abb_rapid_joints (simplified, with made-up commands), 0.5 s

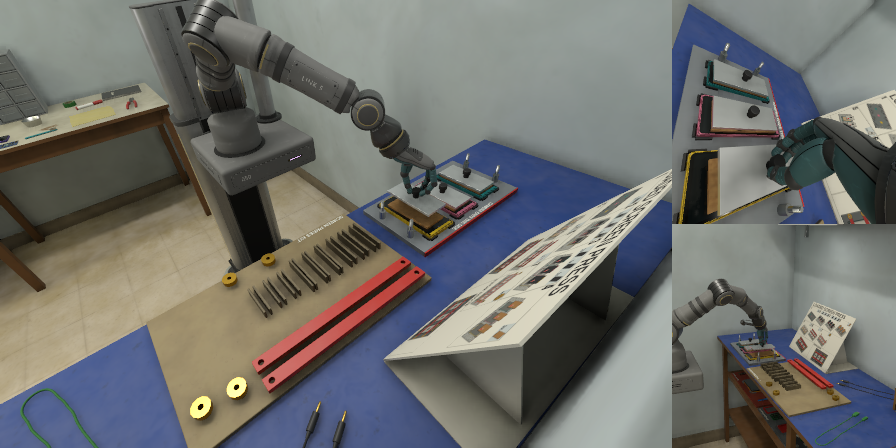R joints 20 50 52 94 -50 22 8, 548 217 868, -1 0 -100, 74 68 -1, 12, tips 12 27 105, 21 50 106, 5 52 105. Torso joints 523. Base. Camera 941 -258 1288, -65 41 -64, 59 80 -9
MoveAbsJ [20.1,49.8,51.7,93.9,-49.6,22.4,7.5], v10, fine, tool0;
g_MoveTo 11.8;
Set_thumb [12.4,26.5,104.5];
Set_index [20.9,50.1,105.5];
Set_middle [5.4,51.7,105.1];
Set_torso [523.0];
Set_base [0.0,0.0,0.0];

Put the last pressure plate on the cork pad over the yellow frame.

MoveAbsJ [18.3,51.0,48.6,94.4,-50.9,19.0,8.6], v40, fine, tool0;
g_MoveTo 0.1;
Set_thumb [14.4,43.3,99.1];
Set_index [18.6,40.8,102.3];
Set_middle [5.1,44.8,102.3];
Set_base [0.0,-0.2,0.0];
